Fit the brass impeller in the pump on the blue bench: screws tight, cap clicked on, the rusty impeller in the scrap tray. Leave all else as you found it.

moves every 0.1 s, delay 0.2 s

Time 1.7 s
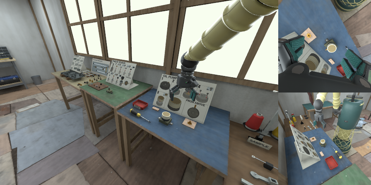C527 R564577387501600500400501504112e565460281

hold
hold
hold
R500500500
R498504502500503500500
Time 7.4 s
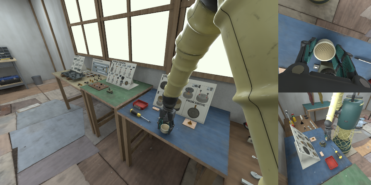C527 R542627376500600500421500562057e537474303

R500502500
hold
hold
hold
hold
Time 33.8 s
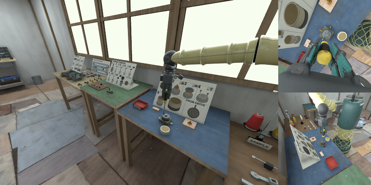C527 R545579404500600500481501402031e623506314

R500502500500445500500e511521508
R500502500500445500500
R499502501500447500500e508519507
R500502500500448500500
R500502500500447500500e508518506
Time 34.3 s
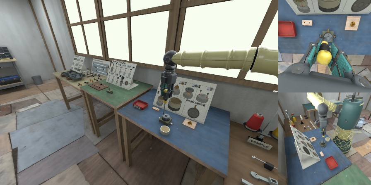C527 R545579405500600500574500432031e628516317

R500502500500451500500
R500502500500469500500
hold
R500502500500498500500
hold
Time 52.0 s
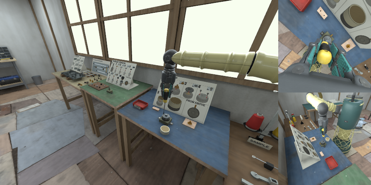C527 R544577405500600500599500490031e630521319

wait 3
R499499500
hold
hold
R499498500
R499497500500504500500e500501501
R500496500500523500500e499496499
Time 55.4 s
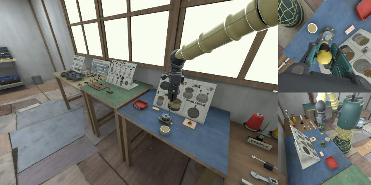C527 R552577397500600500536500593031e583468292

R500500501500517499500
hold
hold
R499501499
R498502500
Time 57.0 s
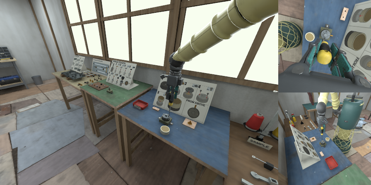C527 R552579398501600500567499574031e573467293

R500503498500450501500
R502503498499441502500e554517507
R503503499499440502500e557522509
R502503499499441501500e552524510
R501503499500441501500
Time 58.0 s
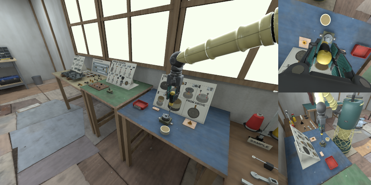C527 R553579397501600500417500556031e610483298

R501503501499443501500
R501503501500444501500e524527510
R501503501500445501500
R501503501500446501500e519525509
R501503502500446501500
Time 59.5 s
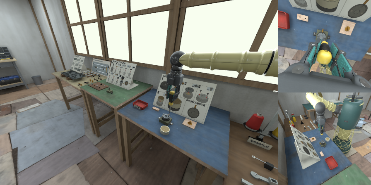C527 R553579399500600500586500449031e637519312

R500503500500481500500
hold
R500503500
hold
R500500500
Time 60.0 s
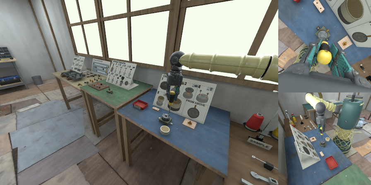C527 R552579399500600500600500493031e638522313

R499496500
R499494500500514500500
R500495500500536500500e497490496
R501497500500550500500e496487494
R501499500500553500500
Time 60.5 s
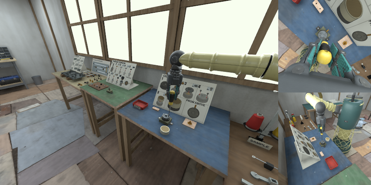C527 R552578399500600500599500485031e637521313

R501499499500553499500e494483493
R501499498500553499500
R501500499500554500500e493484493
R501499499500554500500
R500499499500553500500e491482493
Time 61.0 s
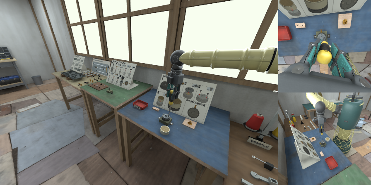C527 R553577398500600500533500405031e634511308

R499499498499553499500
R500499498499554500500e488480493
R500499498500554500500
R500500498500553499500e486480491
R499499498500553499500
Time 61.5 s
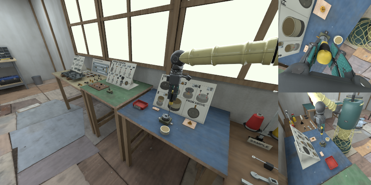C527 R553578398499600500436499423031e627500304

R498499499500555500500e480477491
R498498499500556500500
R499499499499556500500e476476492
R498499499499556499500e474477492
R498499499500557499500
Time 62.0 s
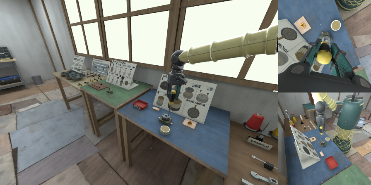C527 R553577397499600500400499505031e618489300

R498499499500559499500e465475490
R498498500500559500500
R498500501500555500500e462478493
R499500501500544499500
R499500500500531499500
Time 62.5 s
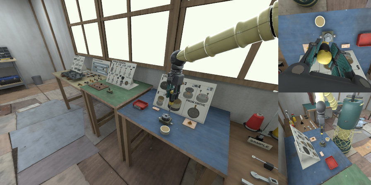C527 R552577397499600500469500595031e597474295

R499502500500518500500
R500503500500509500500e495500501
R501505500500504500500
R500505500500494500500
R500503499500471500500
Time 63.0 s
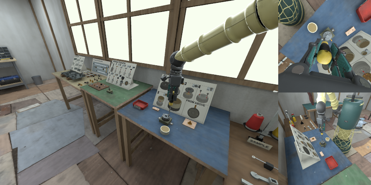C527 R552579397500600500511500599031e589471294

R501503499500451501500e540519507
R502503499499443501500e547525509
R503503499500442501500
R502503499500442501500e540527509
R501503500499442501500
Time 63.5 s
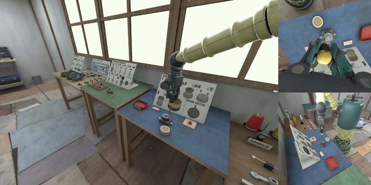C527 R552579397501600500453500588031e602477296

R502503500499442501500e534529511
R502503500500443501500
R501503500500444501500e528529510
R501503501499444501500
R501503502499444501500e520527511
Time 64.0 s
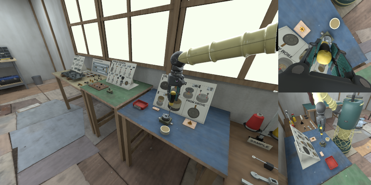C527 R553579397500600501400500500031e619490301

R500503501500445501500
R500503501500445501500e517524510
R499503501500445501500
R499503502499445501500e513523509
R499503501500445501500
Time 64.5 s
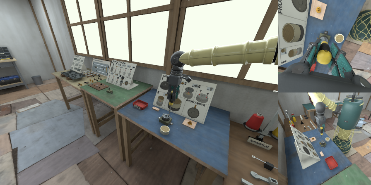C527 R554579398500600501449501414031e629503306

R499503501500445501500e512523508
R499503501500445500500
R499503501500445500500e509520508
R499503500500446501500
R499503500500447501500e508518506
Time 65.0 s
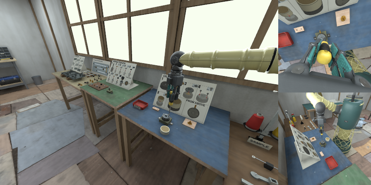C527 R553579398500600500556500417031e635515311

R499503499500448501500
R499503499500456500500e505515505
R499503500500476500500
hold
R500503500500498501500
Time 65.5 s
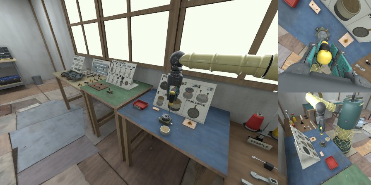C527 R552579398500600500599500486031e638521313

R500503500500499500500
hold
R500501500
R499498500
R499495500500508500500
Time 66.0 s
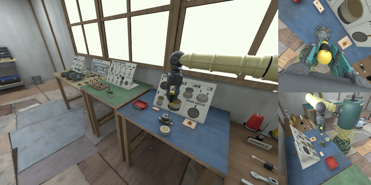C527 R552579398500600500600500492031e638522313

R500494500500529500500
R500496500500546500500e496487495
R501498500500552500500e496488495
R501500500500553500500
R501499499500553500500e493483494
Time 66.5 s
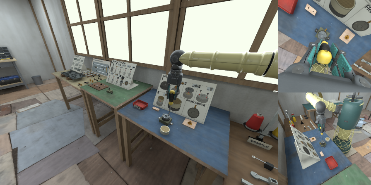C527 R552577398500600500589500455031e637518312

R500498499500553499500
R500499499500554500500e491483493
R501500499500554500500
R501499498499553500500e490482493
R500498498499553500500
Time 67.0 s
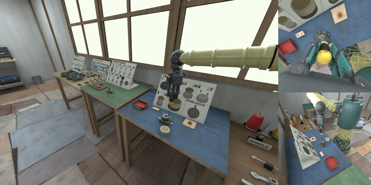C527 R553577398499600500498500400031e632507307

R499500499500553499500e488481493
R499500499500554499500
R500499498500554500500e484478491
R499498498500554500500
R499499499500555500500e479477491
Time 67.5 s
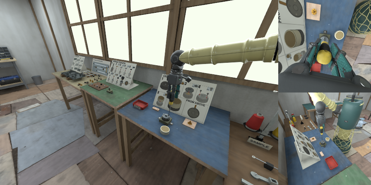C527 R553577398500600500414500449031e624496302

R498499499500556499500e477477492
R498499499499556499500
R498499499500557500500e470475491
R498499500500558500500
R499499500500559500500e463475491
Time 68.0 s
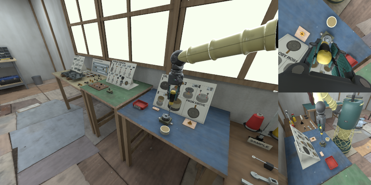C527 R553577397500600500408500540031e614485299

R499499500500558499500e462477492
R499500500500548499500
R499500500500535500500
R499501500500522500500
R500502500500512500500
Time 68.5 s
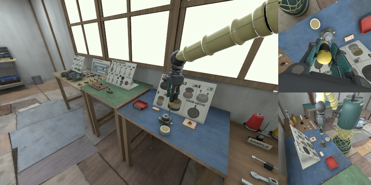C527 R552578397500600500495500600031e592472294

R500504500
R500505500500498500500
R500504499500478500500e520510505
R501503499500456500500e538519507
R502503499499445501500
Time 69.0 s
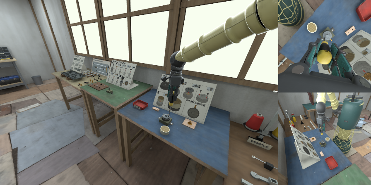C527 R552579397500600500506500600031e592472294

R502503500499443501500e543526510
R501503499500442501500
R501503500500442501500e538528510
R502503500499442501500
R502503501499442501500e532529510
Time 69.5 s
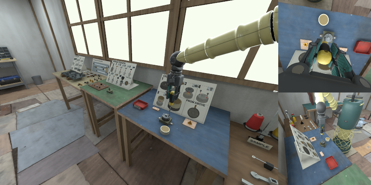C527 R553579397501600500424500565031e609482298

R501503500500443501500
R501503501500444501500e525528510
R501503501499445501500
R501503502499445501500e519526510
R500503501500445501500
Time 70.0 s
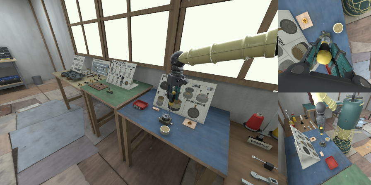C527 R553579397500600501406501465031e624495303

R500503501500445501500e516524509
R499503501500445501500
R499503501500444501500e512523509
R499503501500445501500
R499503501500445500500e510521508
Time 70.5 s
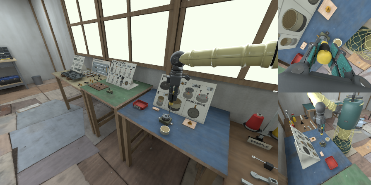C527 R553579398500600500491500400031e633509308

R499503500500445500500
R499503500500446501500e509519507
R499503500500447501500
R499503500500448501500e507518506
R499503500500452500500
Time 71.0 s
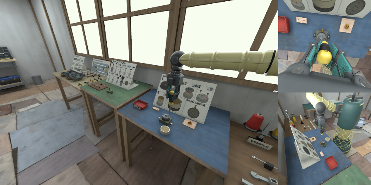C527 R553579398500600500580500441031e637518312

R500503500500469500500
R500503500
hold
R500503500500499500500
hold
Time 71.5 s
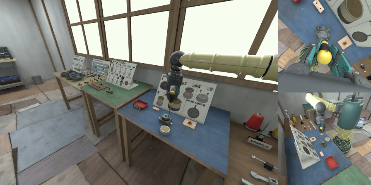C527 R552578398500600500600500492031e638522313

hold
R500499500
R499495500500503500500e500501501
R499494500500522500500e498495499
R500496500500543500500e496488496
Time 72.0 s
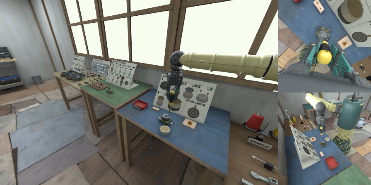C527 R552578398500600500600500491031e638522313

R501497500500552500500e494485494
R501499500500553500500
R501499500500553500500e493483494
R500499499499553500500
R500500499499554500500e492483494
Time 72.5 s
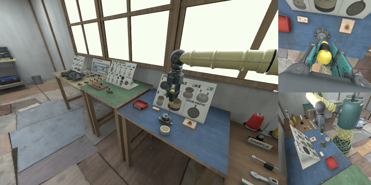C527 R553577398499600500561501421031e636515310

R501499499500554499500
R501499499500553499500e490482492
R500499498500553499500
R500500498500553500500e489481492
R500499498500553500500
